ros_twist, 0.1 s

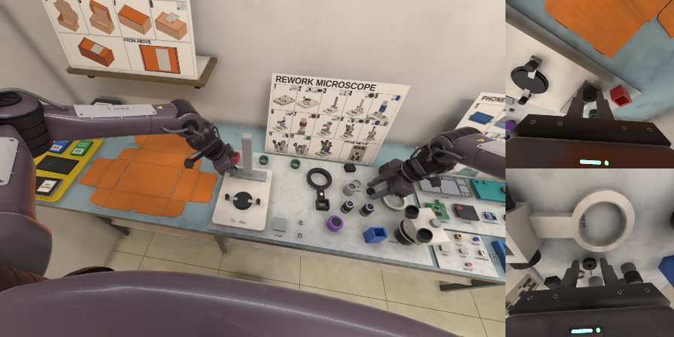R 543 -343 27, -1 37 -93, -100 -1 0, 40. L 532 150 57, 18 -31 -93, 87 49 0, 24. Base. Camera 127 11 666, 56 9 -82, 16 -99 0

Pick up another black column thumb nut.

right_twist: {linear: {x: 0.000, y: 0.001, z: 0.000}, angular: {x: -0.07, y: 0.00, z: -0.08}}
right_gripper: {position: 0.015}
left_twist: {linear: {x: 0.000, y: 0.000, z: 0.000}, angular: {x: 0.00, y: 0.00, z: 0.00}}
left_gripper: {position: 0.015}
cmd_vel: {linear: {x: 0.000, y: 0.000}, angular: {z: 0.00}}
